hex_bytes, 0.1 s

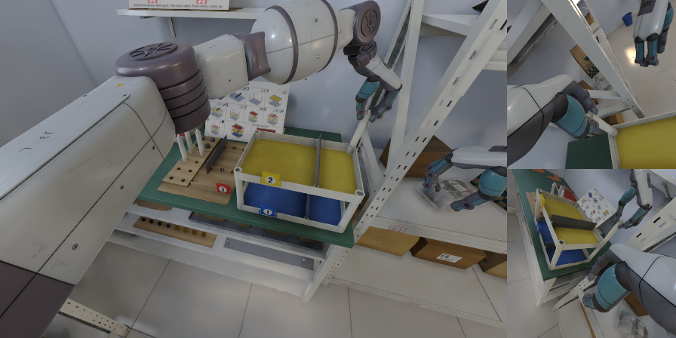R 461 361 307, 0 100 1, -42 0 91, 34, tips 22 30 154, 29 85 155, 6 85 154. L 351 280 563, 1 99 11, -100 1 0, 11, tips 22 -41 153, 33 -73 154, 8 -72 155. Base. Head -1 42. Camera 592, 0 67 74, 100 0 0

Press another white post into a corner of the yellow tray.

800800800800800800B62800800800800800800800800800800800800800800800FFF800800800800800800800800800800800800800800
